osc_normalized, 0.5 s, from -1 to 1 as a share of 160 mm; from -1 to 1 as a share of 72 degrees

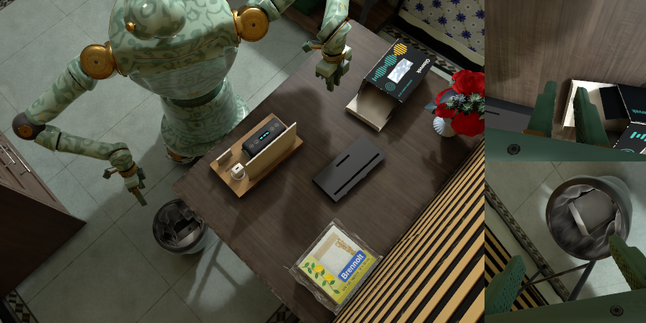R 458 -299 528, 47 5 -88, -88 -8 -47, 90. L 405 443 872, 18 10 -98, -51 86 -1, 20. Base. Camera 968 56 1857, -37 4 -93, 26 96 -6

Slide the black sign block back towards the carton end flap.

done
